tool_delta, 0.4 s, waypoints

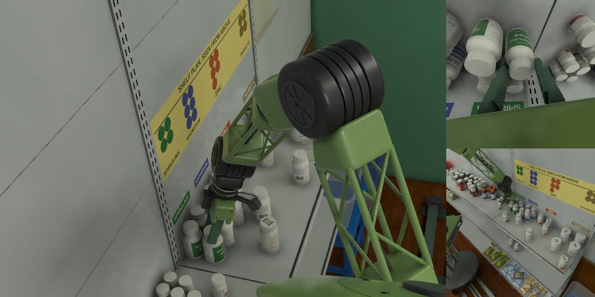R -153 1061 1028, -34 94 -4, 11 0 -99, 46. Base. Camera 1145, -7 61 79, 99 11 0

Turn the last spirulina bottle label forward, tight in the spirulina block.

R499500497500500500498
